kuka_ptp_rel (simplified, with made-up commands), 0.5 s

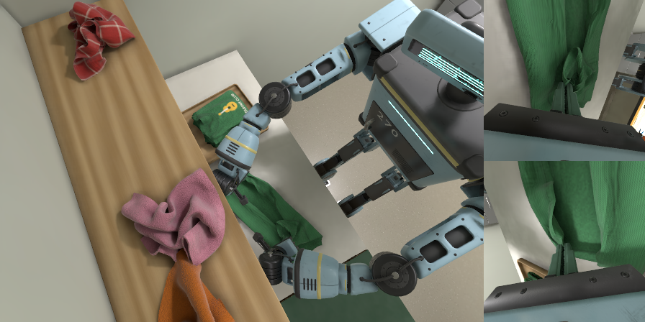R joints 93 10 -98 39 -86 98 -79, 528 -187 33, -47 -14 -87, 82 29 -49, 3. L joints 92 10 -95 44 -70 91 -56, 507 98 37, -52 -19 -84, -85 0 53, 2. Torso joints 451. Base. Camera 679 77 1044, -17 -30 -94, -88 47 0

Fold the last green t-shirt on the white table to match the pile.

R: GRIP(0.9)
L: PTP_REL {A1 -0.43, A2 -5.84, A3 0.26, A4 -14.28, A5 0.67, A6 4.49, A7 -7.96}
L: GRIP(0.3)
